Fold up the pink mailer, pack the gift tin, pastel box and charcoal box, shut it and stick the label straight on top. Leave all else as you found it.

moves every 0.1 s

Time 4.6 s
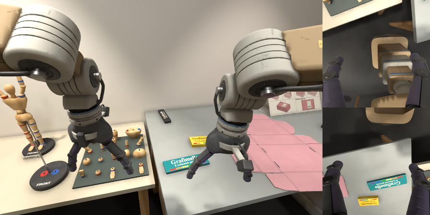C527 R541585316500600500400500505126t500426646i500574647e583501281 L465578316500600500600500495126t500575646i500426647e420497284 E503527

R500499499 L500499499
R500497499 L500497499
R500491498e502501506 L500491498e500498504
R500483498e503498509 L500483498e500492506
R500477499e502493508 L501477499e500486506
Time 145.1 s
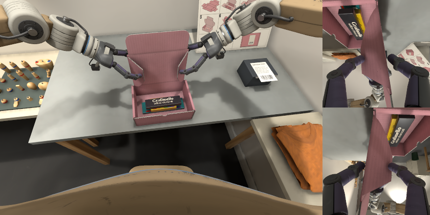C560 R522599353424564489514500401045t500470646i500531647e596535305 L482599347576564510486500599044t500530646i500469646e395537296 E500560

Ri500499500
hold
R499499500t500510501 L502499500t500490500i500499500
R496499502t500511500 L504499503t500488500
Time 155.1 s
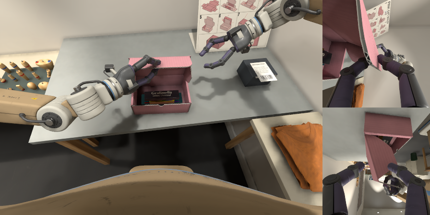C560 R544595357424564490513500401044t500469645i500530646e602532303 L500587338570512570510401507000t500508646i500494645e396566290 E500560

L498525505528499506500
L499517504519499504500
L499505500506500501500
L500490496489500498500i500514494
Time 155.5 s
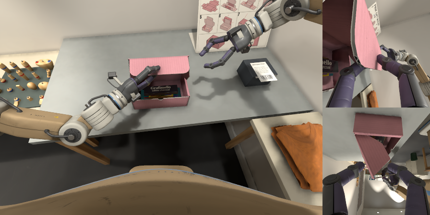C560 R544595357424564490513500401044t500469645i500530646e602532303 L499593340570498572515403482000t500507646i500493646e399576286 E500560

L501480493476500495500e488470512
L501473495470500494500
L500473498471500494500
L499481499481499496500
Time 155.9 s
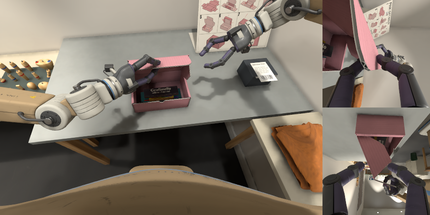C560 R544595356424564490513500401044t500469645i500530646e602532303 L500584338570519569507402519000t500507646i500492646e394560291 E500560

hold
hold
hold
Lt500493497i500508497
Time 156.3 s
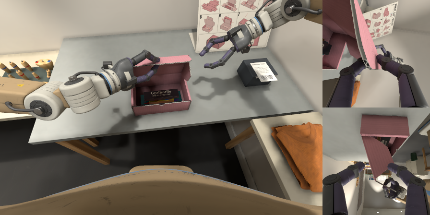C560 R544595356424564490513500401044t500469645i500530646e602532303 L499583338570522568505404526000t500507646i500492646e393556292 E500560

L500498499t500499500i500501500
L500497499t500502500i500498500
L499496501499501499500t500504500i500496500
L497494511496503494500t500511499i500489500
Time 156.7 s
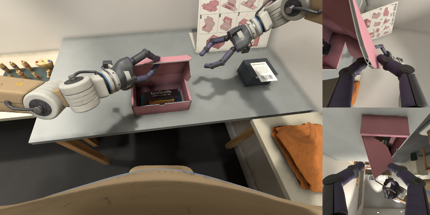C560 R544595356424564490513500401044t500469645i500530646e602531303 L499582339571522567505404526003t500510647i500490646e393555292 E500560

L494492519491506487500t500522498i500480500
L497491511484509480500t500522498i500484500
L501488499479511474500t500510500
L503485497474508476500t500500501e495494498
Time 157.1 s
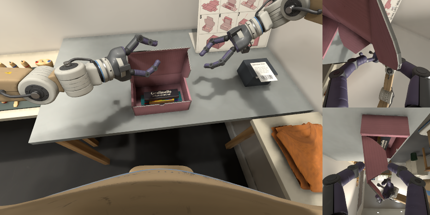C560 R544595356424564490513500401044t500469645i500530646e602532302 L499579343582514555485412546042t500532645i500473646e389553290 E500560

L502482503469505481500
L500480511464502488500
L499481515462501494500
L498490517462503500500
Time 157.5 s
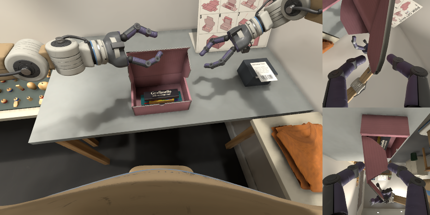C560 R544595356424564490513500401044t500469645i500530646e602531303 L499572347588521543472449581040t500529646i500472646e388543291 E500560

L499499518462505503500
L500507518462506505500
L500511519462507507500
L500513517463507507500
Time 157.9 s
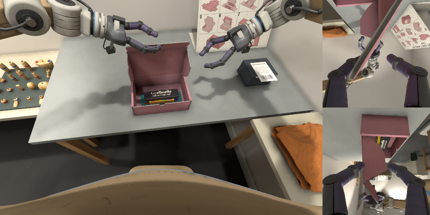C560 R544595356424564490513500401044t500469645i500530646e603531302 L499575354588544517482498598040t500529646i500471646e399535299 E500560

L501511516466507506500
L501506510477505504500i500501501
hold
hold
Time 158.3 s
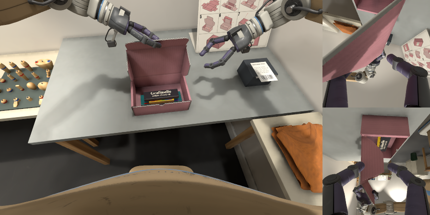C560 R544595356424564490513500401044t500469645i500530646e602531302 L499579358586551495488530595040t500529646i500471647e415533305 E500560

hold
hold
hold
R500499498
L499499498i500500499
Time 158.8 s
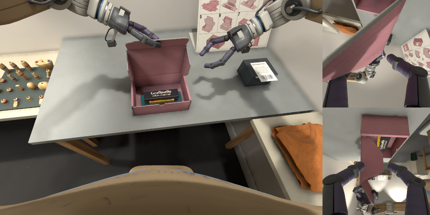C560 R544595356424564490513500401044t500469645i500530646e602531302 L499579358586551495488530595040t500529646i500472647e415532305 E500560

hold
hold
hold
R508500496495505503500t500503500i500496500 L500505496498500500500
R517501494490511506500 L500511493497500500500
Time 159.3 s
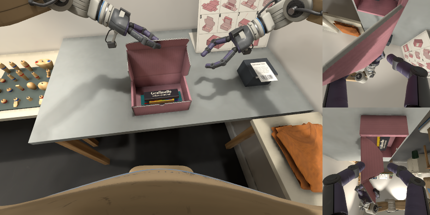C560 R547595356422562490509496400041t500471645i500528646e604532302 L499580358586551494488531594040t500529646i500472646e415533305 E500560

R523502493488514507500t500504500i500496500 L501514493
R523502493488514507500t500504500i500496500 L500514495499500500500
R522502493488514507500t500504501i500496501 L499516497
R521502493488514508500t500503501 L499518499
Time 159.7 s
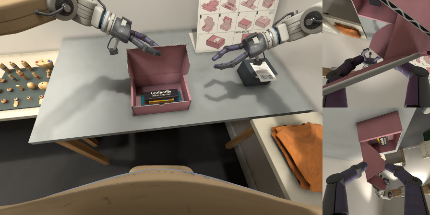C560 R556596354415552497490478403032t500475646i500524647e614538297 L499586357586551494487532594049t500533647i500467646e415536306 E500560

R520502493488513508500t500501500i500497499 L499520500t500493498i500507499
R521502494488513507500t500507498i500489497 L499521498500501500500t500486497i500515498
R521502494488513507500t500501500i500499500 L500519489506501500500t500479495i500523495e491508498
R521502493488514507500 L501518479513501501500e476504492
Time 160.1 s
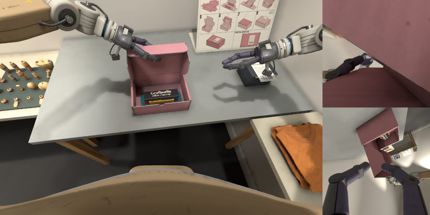C560 R565598352410543506475460412023t500479645i500519646e622544290 L499591356586552500486523596050t500537647i500470645e413539305 E500560

R520501493489513507500 L502518472516502502500i500522496
R521502493489513507500 L502520472516502502500i500519497
R521502494488514508500 L502520475515502502500
R521502494488514508500 L502521476515502503500
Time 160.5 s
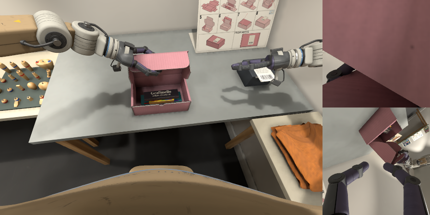C560 R574599351408536517464443426027t500477646i500521647e629549282 L500596348584552515485495599047t500537647i500473644e402540301 E500560

R521502494488514508500 L502521477515502503500
R521502493488514507500 L502522478515502503500
R521501493488514507500 L502523480515502503500
R520501494488513507500 L502524482514502503500
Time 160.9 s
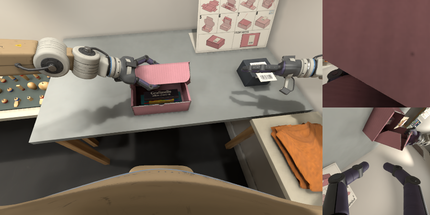C560 R583600349410531530458427446027t500477646i500521647e635554273 L501602341582549529486468594047t500538647i500475644e397544298 E500560

R520501494489513508500 L502525483514502503500
R521502494488514508500 L502526485513501504500
R521502494488514507500 L501519490507501503500
R520502494488513507500
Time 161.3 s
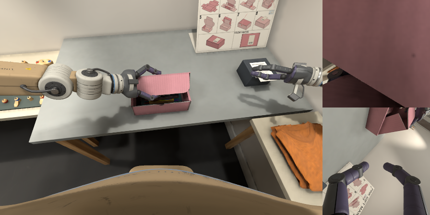C559 R592601347414528542457415469027t500477646i500521647e639557264 L501607337581545538487450585047t500539647i500475644e396551296 E500560

R520502494489513507500
R520501494489514507500
R520501494489514507500
R520501494488514508500
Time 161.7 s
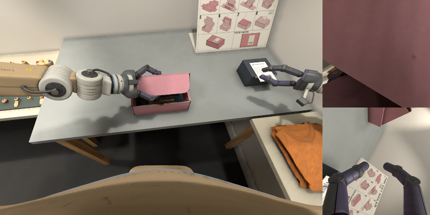C559 R601602345421527554463408492027t500477646i500521647e642558254 L501607337581544538487449585047t500539646i500475644e395552296 E500560

R520501495488513508500
R520501495488513507500
R521501494488514507500
R520502494489514507500
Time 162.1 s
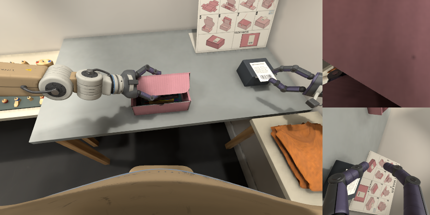C559 R610603343429530564473405515027t500477646i500521647e644555247 L501607338581544538487449585047t500539646i500475644e395552296 E500560

R520502494489514507500
R520502495488514507500
R519504496488514507500
R519509498489513507500
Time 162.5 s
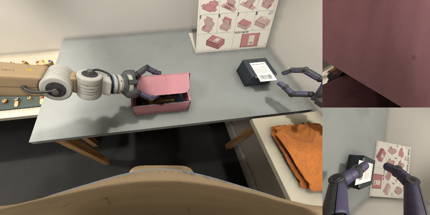C559 R619606342440535572488407535027t500477646i500521647e645550243 L501607338581544538487449585047t500539646i500475644e396552296 E500560

R514524505492510506500
R508536511495507504500
R501526509
R499509503
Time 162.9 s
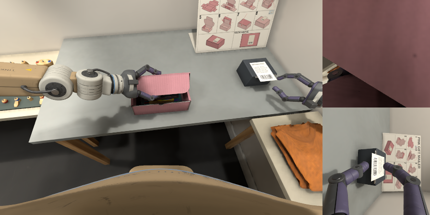C559 R622617345444537574496409541027t500477646i500522647e642560245 L501607338581544538487449585047t500539647i500475644e395552296 E500560

R499500499499500499500
R499498499
hold
L500508498497501501500
